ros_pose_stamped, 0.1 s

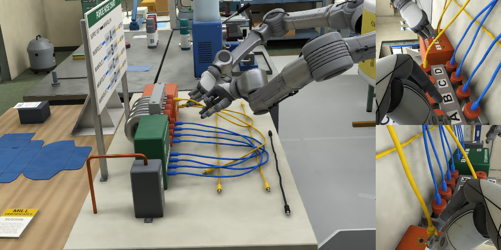R 774 -204 87, 77 -5 -64, 3 100 -4, 2, tips 16 37 135, 17 61 135, 7 49 68, -11 47 60. L 713 114 159, 79 9 -60, -13 99 -2, 11, tips 15 -32 134, 16 -71 136, 7 -47 80, -11 -44 71. Base. Camera 702 1628 724, 4 -93 -37, -100 -2 -5
right_pose: {position: {x: 0.7742, y: -0.2040, z: 0.0874}, orientation: {x: 0.007, y: 0.905, z: -0.026, w: 0.425}}
right_gripper: {position: 0.0015}
right_thumb: {thumb_x: 0.0163, thumb_y: 0.0373, thumb_z: 0.1345}
right_index: {index_x: 0.0172, index_y: 0.0613, index_z: 0.1354}
right_middle: {middle_x: 0.0072, middle_y: 0.0487, middle_z: 0.0675}
right_ring: {ring_x: -0.0109, ring_y: 0.0468, ring_z: 0.0604}
left_pose: {position: {x: 0.7135, y: 0.1139, z: 0.1594}, orientation: {x: -0.063, y: 0.893, z: 0.018, w: 0.445}}
left_gripper: {position: 0.0112}
left_thumb: {thumb_x: 0.0154, thumb_y: -0.0316, thumb_z: 0.1342}
left_index: {index_x: 0.0164, index_y: -0.0708, index_z: 0.1361}
left_middle: {middle_x: 0.0071, middle_y: -0.0472, middle_z: 0.0798}
left_ring: {ring_x: -0.0110, ring_y: -0.0437, ring_z: 0.0715}
base: {forward: 0.0000, left: 0.0000, turn_left: 0.000}

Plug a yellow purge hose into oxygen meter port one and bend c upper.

right_pose: {position: {x: 0.7746, y: -0.2041, z: 0.0871}, orientation: {x: 0.007, y: 0.905, z: -0.025, w: 0.425}}
right_gripper: {position: 0.0000}
right_thumb: {thumb_x: 0.0115, thumb_y: 0.0541, thumb_z: 0.1286}
right_index: {index_x: 0.0197, index_y: 0.0462, index_z: 0.1296}
right_middle: {middle_x: 0.0071, middle_y: 0.0483, middle_z: 0.0680}
right_ring: {ring_x: -0.0108, ring_y: 0.0468, ring_z: 0.0605}
left_pose: {position: {x: 0.7107, y: 0.1552, z: 0.1329}, orientation: {x: -0.072, y: 0.888, z: 0.019, w: 0.453}}
left_gripper: {position: 0.0108}
left_thumb: {thumb_x: 0.0153, thumb_y: -0.0318, thumb_z: 0.1342}
left_index: {index_x: 0.0163, index_y: -0.0706, index_z: 0.1361}
left_middle: {middle_x: 0.0070, middle_y: -0.0473, middle_z: 0.0794}
left_ring: {ring_x: -0.0110, ring_y: -0.0437, ring_z: 0.0716}
